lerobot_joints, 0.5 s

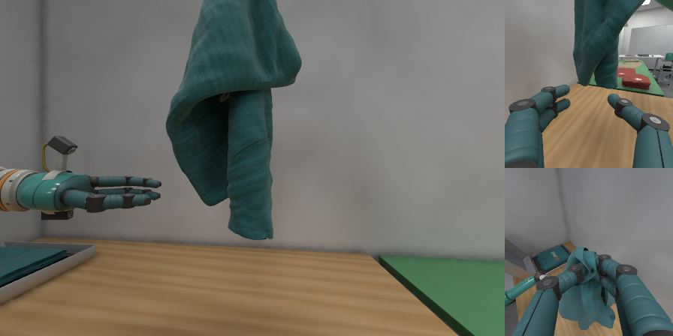R joints 119 52 -29 77 77 -92 110, 495 -100 744, 78 47 -41, 55 -83 8, 0, tips 0 -6 146, 12 5 148, -12 3 146. L joints 49 41 -23 78 -51 65 -166, 537 81 273, 7 -99 -8, -99 -6 -9, 55, tips 0 36 145, 12 -36 146, -12 -35 146. Torso joints 488. Base. Head -14 0. Camera 196 -22 319, 97 -24 0, -24 -97 0
{"right_j1.pos": 119.3, "right_j2.pos": 52.1, "right_j3.pos": -28.8, "right_j4.pos": 77.1, "right_j5.pos": 77.3, "right_j6.pos": -92.3, "right_j7.pos": 109.8, "right_grip.pos": 0, "right_thumb_x.pos": 0.0, "right_thumb_y.pos": -6.3, "right_thumb_z.pos": 145.8, "right_index_x.pos": 11.5, "right_index_y.pos": 4.7, "right_index_z.pos": 148.0, "right_middle_x.pos": -11.5, "right_middle_y.pos": 3.3, "right_middle_z.pos": 145.8, "left_j1.pos": 49.3, "left_j2.pos": 41.5, "left_j3.pos": -22.6, "left_j4.pos": 78.4, "left_j5.pos": -50.5, "left_j6.pos": 64.9, "left_j7.pos": -165.8, "left_grip.pos": 44, "left_thumb_x.pos": 0.0, "left_thumb_y.pos": 36.4, "left_thumb_z.pos": 145.0, "left_index_x.pos": 11.5, "left_index_y.pos": -35.7, "left_index_z.pos": 146.3, "left_middle_x.pos": -11.5, "left_middle_y.pos": -35.4, "left_middle_z.pos": 146.3, "t1.pos": 487.8, "forward.pos": 0.0, "left.pos": 0.0, "turn_left.pos": 0.0, "pan.pos": -14.0, "tilt.pos": -0.1}

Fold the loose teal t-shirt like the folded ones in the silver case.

{"right_j1.pos": 119.3, "right_j2.pos": 52.1, "right_j3.pos": -28.8, "right_j4.pos": 77.2, "right_j5.pos": 77.3, "right_j6.pos": -92.3, "right_j7.pos": 109.8, "right_grip.pos": 0, "right_thumb_x.pos": 0.0, "right_thumb_y.pos": 25.4, "right_thumb_z.pos": 124.5, "right_index_x.pos": 11.5, "right_index_y.pos": -22.8, "right_index_z.pos": 131.3, "right_middle_x.pos": -11.5, "right_middle_y.pos": -19.9, "right_middle_z.pos": 132.3, "left_j1.pos": 52.1, "left_j2.pos": 34.6, "left_j3.pos": -26.1, "left_j4.pos": 76.9, "left_j5.pos": -53.8, "left_j6.pos": 60.6, "left_j7.pos": -166.2, "left_grip.pos": 44, "left_thumb_x.pos": 0.0, "left_thumb_y.pos": 36.7, "left_thumb_z.pos": 145.1, "left_index_x.pos": 11.5, "left_index_y.pos": -35.8, "left_index_z.pos": 146.2, "left_middle_x.pos": -11.5, "left_middle_y.pos": -36.6, "left_middle_z.pos": 146.5, "t1.pos": 487.9, "forward.pos": 0.0, "left.pos": 0.1, "turn_left.pos": 0.0, "pan.pos": -13.9, "tilt.pos": -0.1}
